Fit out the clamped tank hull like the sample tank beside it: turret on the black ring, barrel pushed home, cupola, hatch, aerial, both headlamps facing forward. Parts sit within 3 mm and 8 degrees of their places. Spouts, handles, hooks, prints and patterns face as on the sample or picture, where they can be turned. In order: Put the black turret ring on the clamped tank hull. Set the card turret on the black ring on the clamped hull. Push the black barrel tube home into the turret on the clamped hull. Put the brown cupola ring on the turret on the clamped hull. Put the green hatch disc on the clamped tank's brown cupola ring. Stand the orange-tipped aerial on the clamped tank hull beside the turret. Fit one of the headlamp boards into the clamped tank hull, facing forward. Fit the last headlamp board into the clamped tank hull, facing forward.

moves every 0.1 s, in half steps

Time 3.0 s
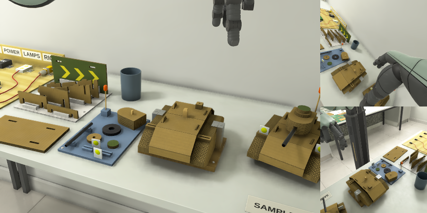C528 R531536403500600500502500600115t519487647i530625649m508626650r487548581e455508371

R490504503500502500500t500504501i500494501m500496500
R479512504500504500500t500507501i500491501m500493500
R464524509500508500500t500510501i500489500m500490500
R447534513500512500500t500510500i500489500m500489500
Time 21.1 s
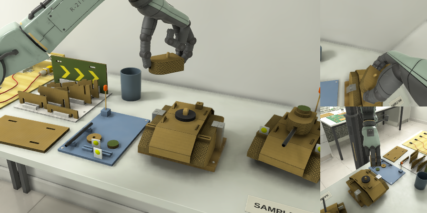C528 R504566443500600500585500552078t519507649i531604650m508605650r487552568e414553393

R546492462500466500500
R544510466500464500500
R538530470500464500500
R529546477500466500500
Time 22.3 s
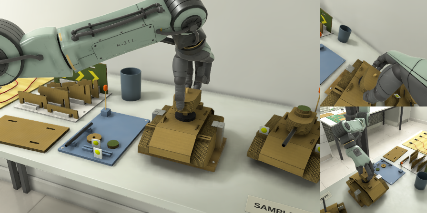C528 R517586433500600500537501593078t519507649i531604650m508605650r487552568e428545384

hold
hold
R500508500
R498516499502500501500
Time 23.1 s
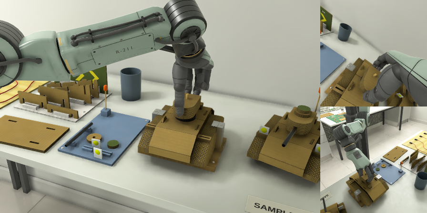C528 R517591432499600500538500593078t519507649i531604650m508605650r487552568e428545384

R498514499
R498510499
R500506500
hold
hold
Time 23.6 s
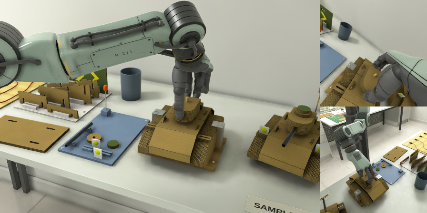C528 R517593432499600500538500593078t519507649i531604650m508605650r487552568e428545384

Rt500508500i500496500m500496500
Rt501500500i500500501m500499500
Rt500499500i500501500m500501500
hold
Rt500499500i500501500m500501500
Ri500501500m500501500
Rt500495500i500505500m500506500r500500501
Rt500494500i500507500m500507500r500498505
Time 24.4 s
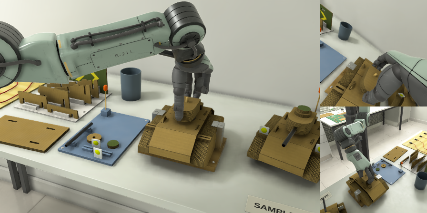C528 R517593432499600500538500593088t519502649i531609650m508609650r487552568e427545384

Rr500497508
Rt500498500r500497508
R500490500r500499506
R500472500r500500504
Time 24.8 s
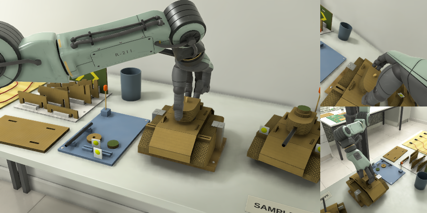C528 R517592432499600500538500593095t519499649i531613650m508613650r487549577e428545384

R500462500
R498460499
R497470501
R500486500
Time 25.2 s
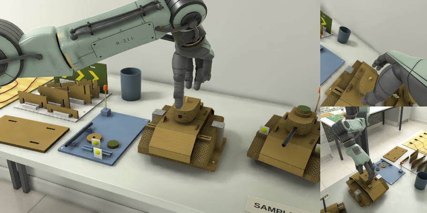C528 R517584433500600500538500593095t519499649i531613650m508613650r487549579e428545384

Rr500499501
R500500500
hold
R497494501500502500500t500503500i500498500m500497500
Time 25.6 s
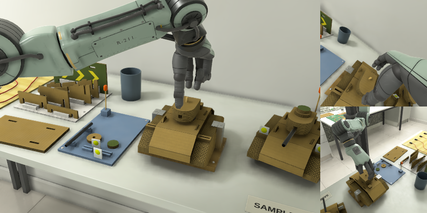C528 R517584432500600500538500593095t519499649i531613650m508613650r487548580e429544384

R491486501500508500500t500507500i500495500m500493500
R476484501501516498500t500510500i500491500m500490500
R456490502502524496500t500511500i500490500m500489500
R442498504502530496500t500511500i500490500m500489500
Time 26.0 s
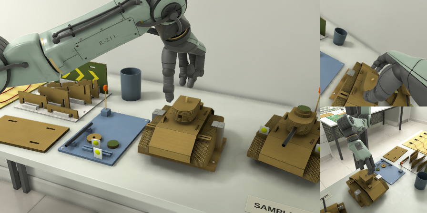C528 R510581433501600501551498586073t519510649i531603650m508602650r487548580e421550384

R436504504502534494500t500510500i500490500m500489500
R434510503502536494500t500510500i500489500m500489500
R436516504502534496500t500510500i500489500m500489500
R438518505502534496500t500509500i500489500m500489500
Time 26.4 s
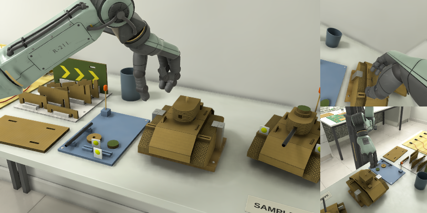C528 R498583433506600502570495571050t519521649i531591650m508589650r487548580e402562383

R438518505502534496500t500509500i500489500m500489500
R436520504500534496500t500510500i500489500m500489500
R438520505500534496500t500510500m500495500
R438522503502534496500t500510500i500493500m500494500
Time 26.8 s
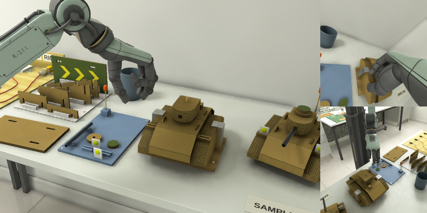C528 R484587434510600501586491550026t519532649i531578650m508577650r487548580e384568380

R438524503502534496500t500501499i499497499m500498499
R439524506502536496500t501505498i499494498m500494498r500501498
R439524506502536496500t500502500i500498500m500499500r500501500
R440526504502534496500t500501500i500499500
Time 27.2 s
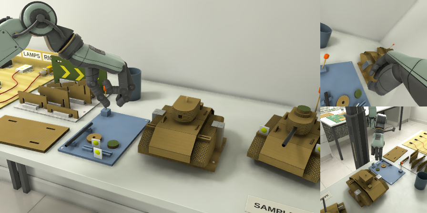C528 R469593435514599499597487521015t520538648i531573650m508573649r487549579e370570376

R440528504502534496500t500505499i500498500m500498500r500500498
R442528504502534496500t500499500i500500501m500500501r500499500
R444530505502534496500t500501500i500500501m500499500
R445532503502536496500t500504499i500498499m500498499r500500499
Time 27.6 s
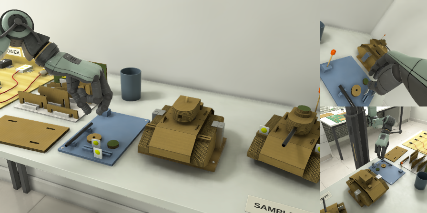C528 R456600436517598496598483494014t520539648i531573651m508572650r487548579e363571372

R445534503502536496500t500500501i500500499m500501500r500500501
R448536505502534496500i500501500
R455540505502532496500
R468538504501526498500
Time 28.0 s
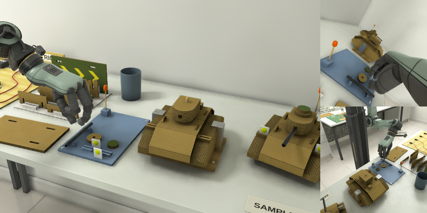C528 R446607436520598493593479471014t519539649i531573650m508573650r487548580e362571371

R482534501500518500500
R493524501
R498510499501502503500
hold
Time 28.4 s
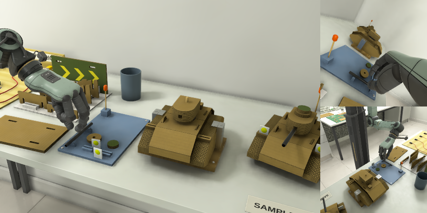C528 R444612436519598492591479463015t519539649i531573650m508573650r487548580e363571372

hold
R500500500500500500500
R499510502
R499526502
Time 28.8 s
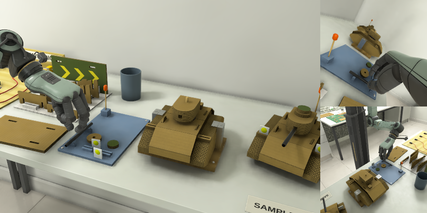C528 R443613436519598492591479463015t519539649i531573650m508573650r487548580e363571372

R500534500
R501534498
R500526500
hold
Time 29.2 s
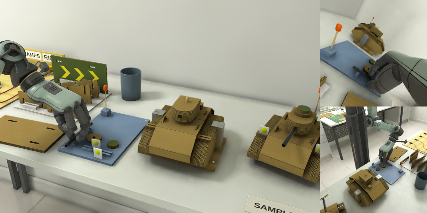C528 R444620436519598492591479463014t519540649i531573650m508573650r487548580e363571372

hold
hold
Rt500503500i500496500m500496500
Rt500505500i500494500m500495500
Ri500494500m500494500
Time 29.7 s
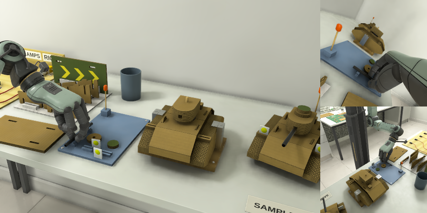C528 R443620436519598492591479463007t519543649i531569650m508569650r487548580e363571372

Rt500505500i500494500m500494500
Rt501504499i500497499m500498499
Rt502514495i498493497m499494496r500501497
Rt503524490i497489495m499490494r500500496
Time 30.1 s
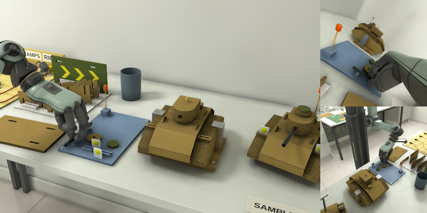C528 R444620436519598492591479463004t519544649i531567650m508567650r487549578e363571372

Rt503527489i497487495m499488494
R501492498i498487495r500500497
R501478498r500500497
R512462492r500500497
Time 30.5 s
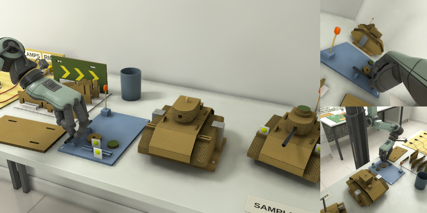C528 R444616436519598492591479463003t519545648i531567650m509567649r487548574e363571372

R532452479501500503500r500500497
R554452464502500505500r500501497
R568458454501500507500
R576464451502500505500r500501497
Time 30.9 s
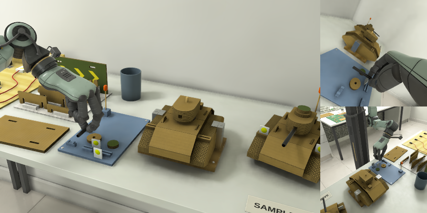C528 R454608429515599494592484463003t519545648i531567650m509567649r487549571e364571373

R578470452503500503500
R579472450500500504500
R579474450500500504500r500501498
R581478451500502504500
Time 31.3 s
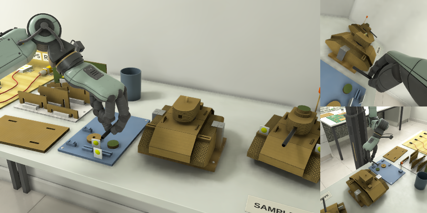C528 R474601417510599496592489463003t519545648i531567650m509567649r487550568e371570377

R581480451501502503500
R582480452503500503500
R582482452502500505500
R581482455500500504500
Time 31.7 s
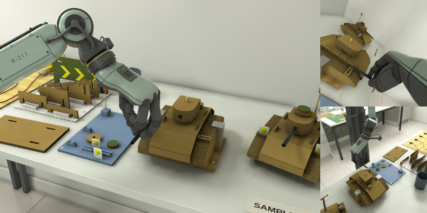C528 R492597406505600498593494463003t519545648i531567650m509567649r487551567e383568380

R577486460501500503500
R564490474501500503500
R543496494
R524500504500500500500
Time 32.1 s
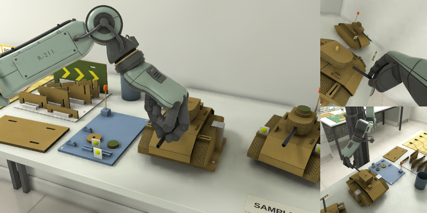C528 R505595401503600498593497463003t519545648i531567650m509567649r487551567e395565382

hold
hold
hold
hold
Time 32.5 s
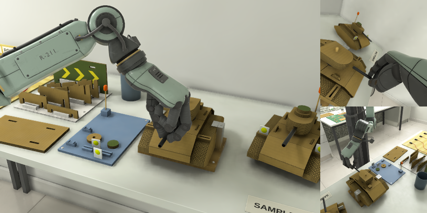C528 R505595402503600498593496463003t519545648i531567650m509567649r487551567e396564382

R503500510503502499500
R506500517
R506498517
R507498516
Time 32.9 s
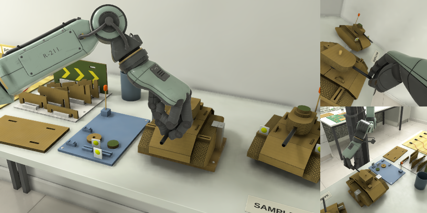C528 R506595405503600499592497462003t519545648i531567650m509567649r487551567e397564383

R507500516
R508500518
R510498523
R509500525
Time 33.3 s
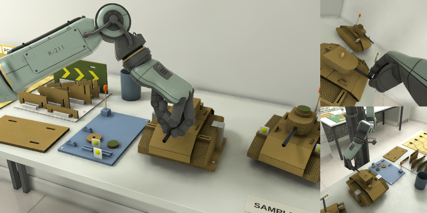C528 R508595407503600499592497461003t518545648i531566650m509567649r487551567e399563385

R507500525
R505498519
Rt506525490r500501500
R503498514
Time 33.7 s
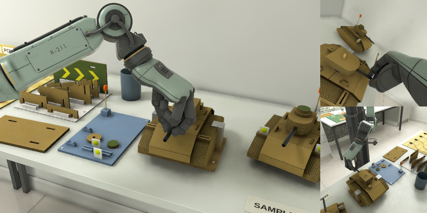C528 R508595408503600499592497461003t518545648i531566650m509567650r487551567e400562385

hold
R507498520
R510498528
R511498532503498499500
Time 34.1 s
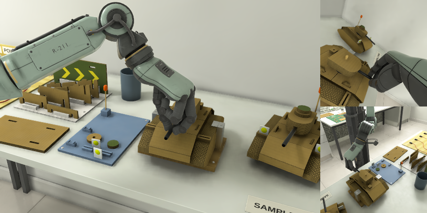C528 R509595410503600499592497461003t518545648i531566650m509567650r487552567e401562386

R511500532
R511500532
R511498532t507526490i497487495
hold
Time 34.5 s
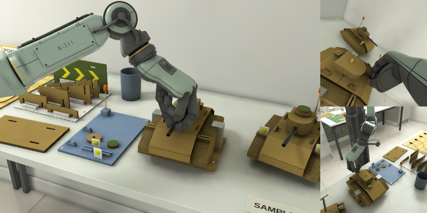C528 R510595414503600499592497461003t516545648i530566650m509567650r487552567e403560388

hold
R505498515503498497500t506525490
hold
hold
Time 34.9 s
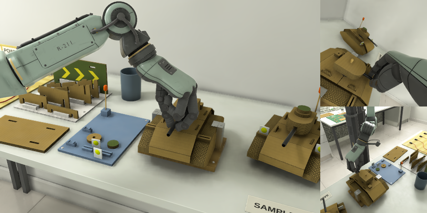C528 R510595414504600500592496462002t515545648i530566650m509567650r487552567e402561388

R501500507t505519493i499490496m499491496
R499500502t502507498i500497499m500497499
R499500502t500499500i500501500m500501500
R498500504500500500500
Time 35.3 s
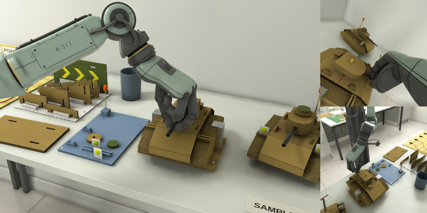C528 R510595414504600501592496462005t515544648i530567650m509568650r487552567e402561387

Ri499501500m500501500
Rt500499500m500501500
R500500500t500498500i500503500m500503500
R501500498t502494500i500507500m500505500r500499503
R500500500t503495500i501506500r500499506
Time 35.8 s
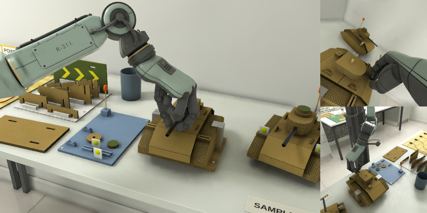C528 R510595414504600500592496462012t515541648i530571650m509572650r487551568e402561387

Rt503499501i501501500m500501500r500499506
Rt502498501i501502500m499502500r500499507
Rt502495500i500505500m499505500r500499506
Rt501491500i500509500m500509500r500498505
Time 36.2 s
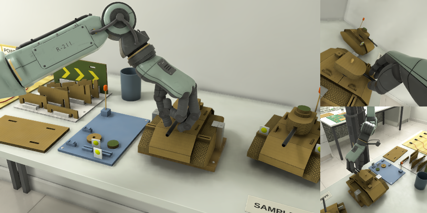C528 R510595414504600500592496462018t518538649i531575650m508574650r487550576e402561387

Rt501489500i500510500m500511500r500499503
Rt500489500i500511500m500511500
Rt500489500i500511500m500511500
Rt500489500i500511500m500511500
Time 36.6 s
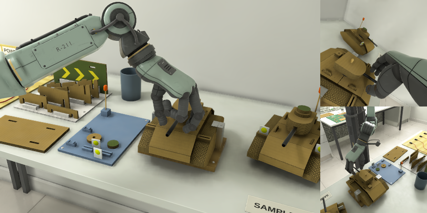C528 R510595414504600500592496462046t519524649i531589650m508589650r487548580e402561387

Rt500491500i500509500m500509500
hold
hold
hold
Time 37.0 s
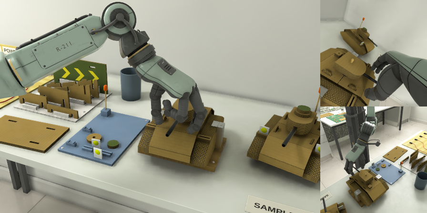C528 R510595414504600500592496462064t519515649i531598650m508598650r487549580e402561387

R500496500
R500480500
R493466501500498500500
R469464513500488500500
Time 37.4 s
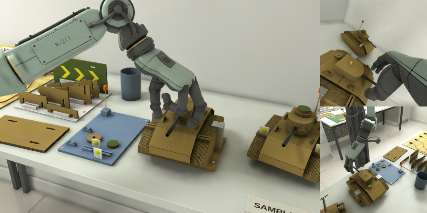C528 R509590415504600501593496463064t519515649i531598650m508598650r487549580e402561388

R443472524499478502500
R422492533499474502500
R411512537499470502500
R409526538498470504500
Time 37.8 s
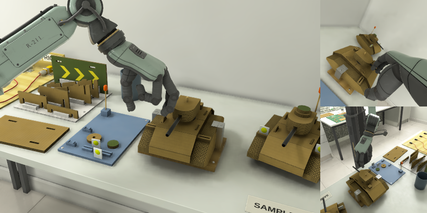C528 R493589421504600501598496481064t519515649i531598650m508598650r487549580e391566385

R411532539498470504500
R412538540501468503500
R413542538501468503500
R414546536499470502500
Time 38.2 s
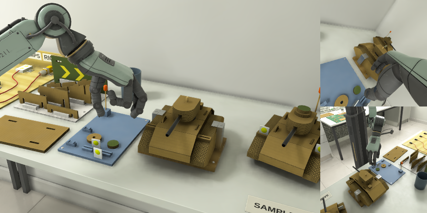C528 R474597430502600500600498505064t519515649i531598650m508598650r487549580e375570379

R419550534499470502500
R428554533500472504500
R439556527500474504500
R463550515501482503500
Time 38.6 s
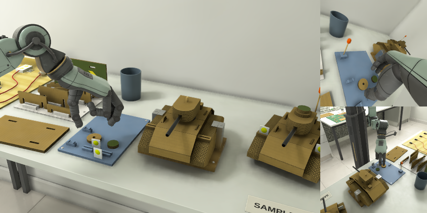C528 R456610437500600499596500528064t519515649i531598650m508598650r487549580e364571372

R484536507502490501500
R495520502
hold
hold
R500502500t500502500
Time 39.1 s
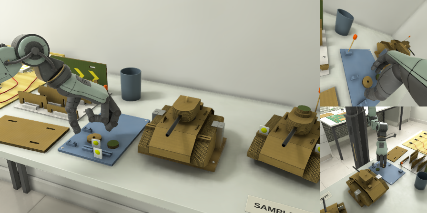C528 R455614438500600500595500531064t519515649i531598650m508598650r487549580e362571370

R500512500t500505500i500496500m500496500
R501522498t500506500i500495500m500495500
R501526498m500495500
R500524500t500504500i500494500m500495500
